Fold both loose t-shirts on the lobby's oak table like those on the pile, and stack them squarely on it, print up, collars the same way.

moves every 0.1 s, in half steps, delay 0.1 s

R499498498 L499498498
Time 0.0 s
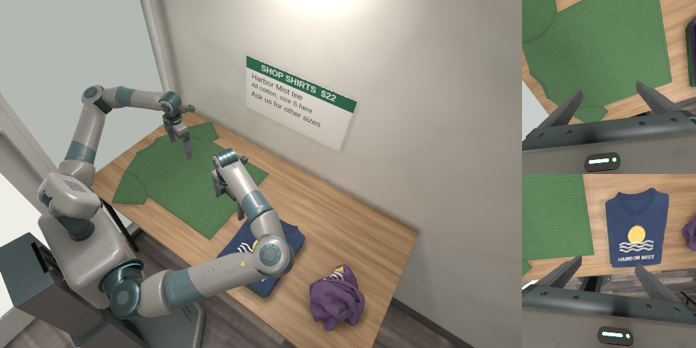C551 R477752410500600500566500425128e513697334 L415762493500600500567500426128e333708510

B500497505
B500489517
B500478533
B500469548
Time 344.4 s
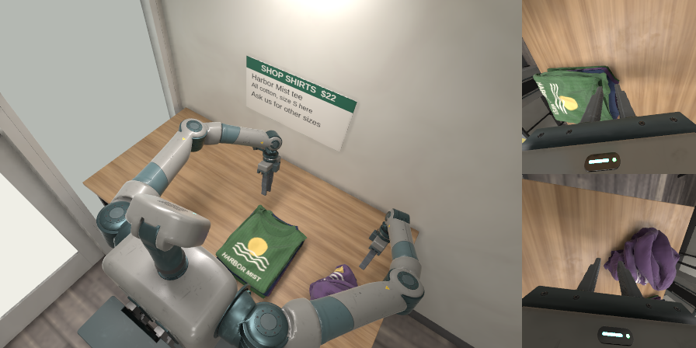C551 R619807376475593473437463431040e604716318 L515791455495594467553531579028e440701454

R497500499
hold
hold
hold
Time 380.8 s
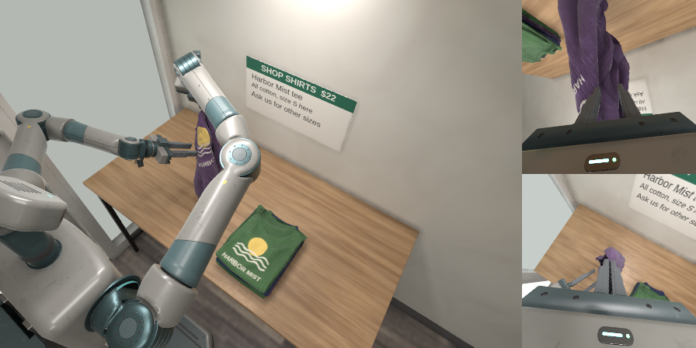C551 R451686479501589546597509479003e490647375 L435740473573550547445500584040e304693452

L529516508
L526514507
L522512507
L517508504
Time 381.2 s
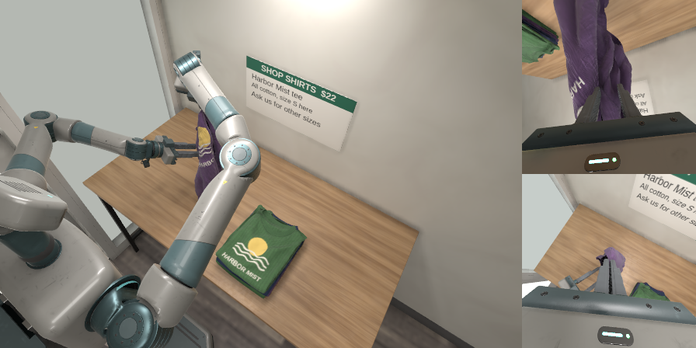C551 R451686479501589546597509479003e490647375 L440743475573550547445500584040e308695453

L511504502
hold
hold
hold
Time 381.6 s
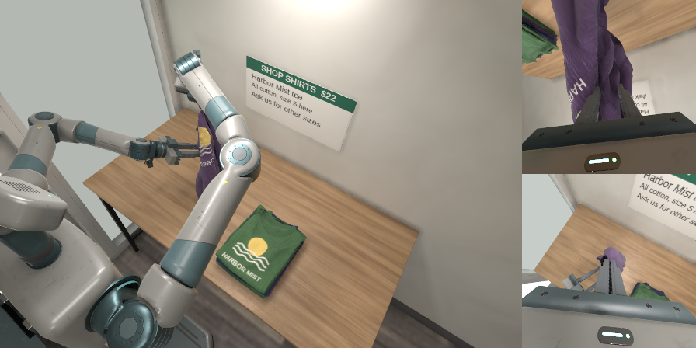C551 R451686479501589546597509479003e490647375 L442745476573550547445500584040e310696454

hold
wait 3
L504500499501500502492
L507502502501500502490
L511504502500500500497
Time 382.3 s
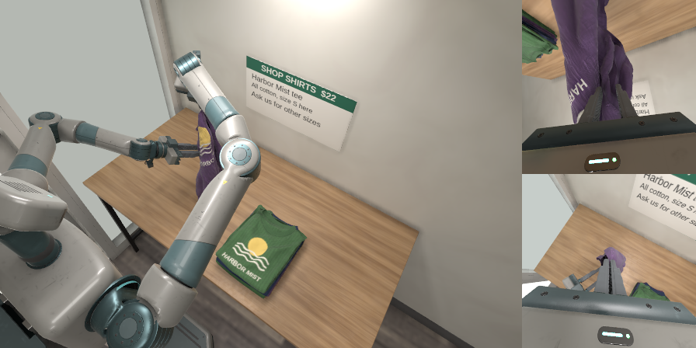C551 R451686479501589546597509479003e490647375 L443745477572550547445500584030e311696454

L512506504500500500490
L511504502
L508502499500500500490e512498504
L507500497e512496504
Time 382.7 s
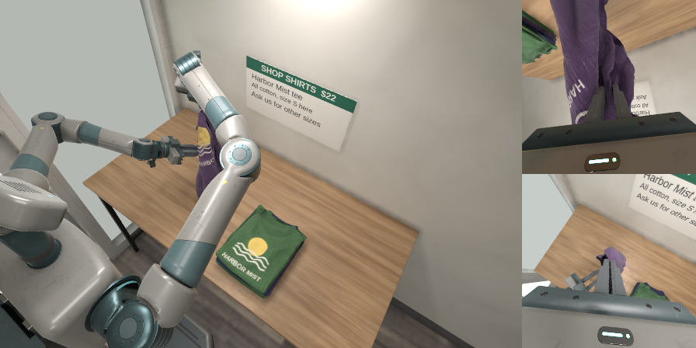C551 R451686479501589546597509479003e490647375 L445746478572550547445500584011e312697454

L507500495
hold
hold
hold
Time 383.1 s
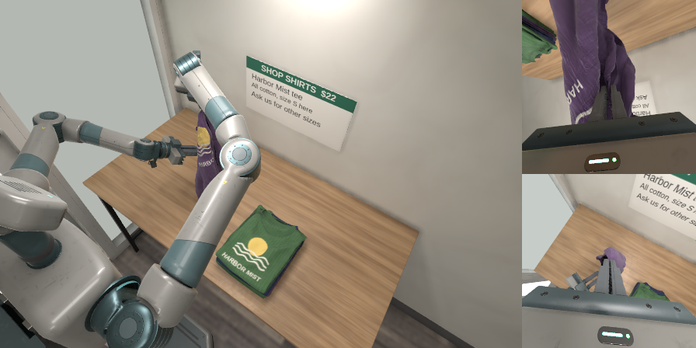C551 R451686479501589546597509479003e490647375 L445746478572550547445500584010e314697455

L500498496500500500495
L500498496500500500495
L500498496500500500495
hold
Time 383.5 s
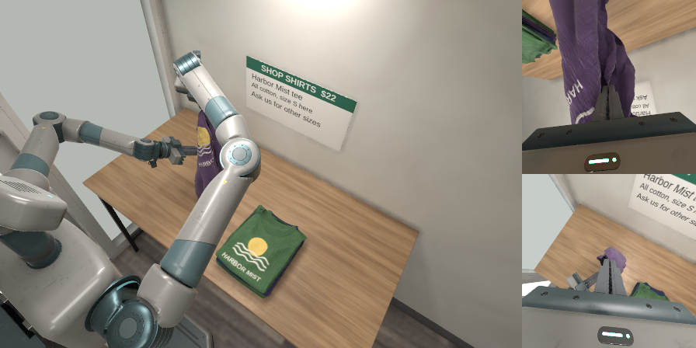C551 R451686479501589546597509479003e490647375 L445746477572550547445500584003e314697455

hold
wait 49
L494492500501504502500
L482484503501508502500
L465472509500516504500
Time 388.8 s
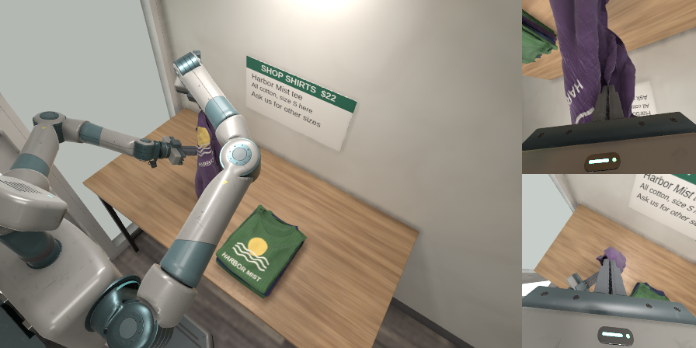C551 R451686479501589546597509479003e490647375 L445746477572550547445500584003e314696455

L449462513497522508500
L437452520495528508500
L431446522495530508500e431400481
L431444522497530508500
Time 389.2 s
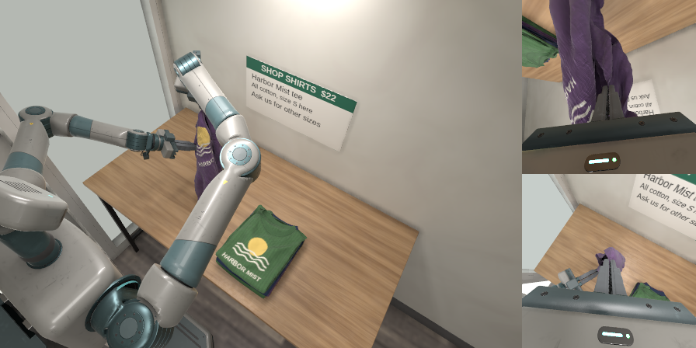C551 R451686479501589546597510479003e490647375 L439742480575554539455499589003e305688453

L437446520497528508500
L448454515498522507500
L462462512498516505500
L476476505499510503500
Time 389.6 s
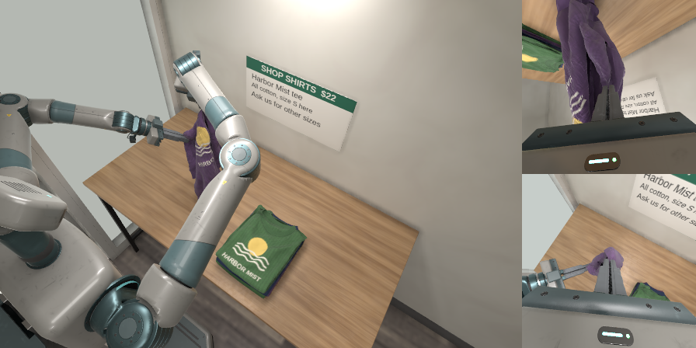C551 R451686479501589546597509479003e490647374 L428734484578558525469500595003e295673449

hold
hold
hold
hold
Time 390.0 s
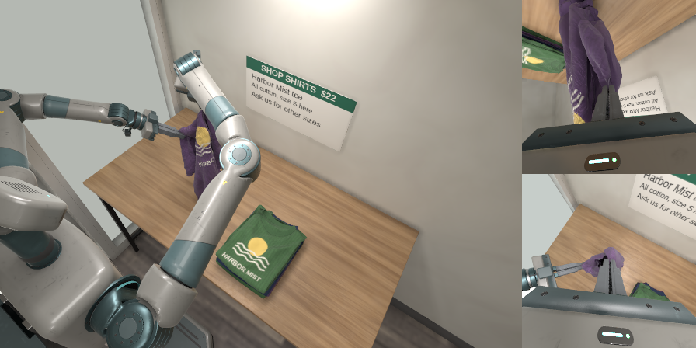C551 R451686479501589546597510479003e490647375 L425731485578558522473500596003e293669448

hold
hold
hold
hold
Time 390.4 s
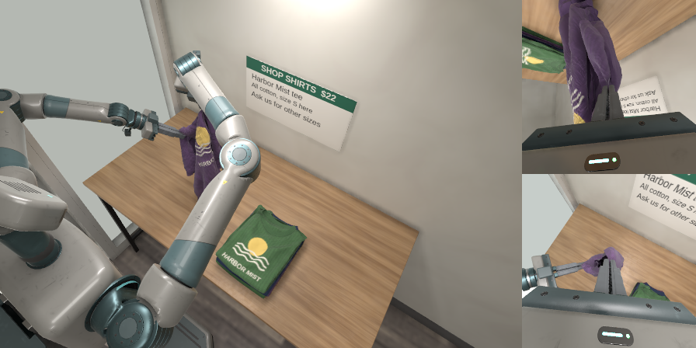C551 R451686479501589546597509479003e490647375 L425731485578559522473500596003e293669448

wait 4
L500496496
R502498493500502500500 L499490496501502502500
R503496492499504503500 L497482499
R508496488498508505500 L497466503504502505500e509476501
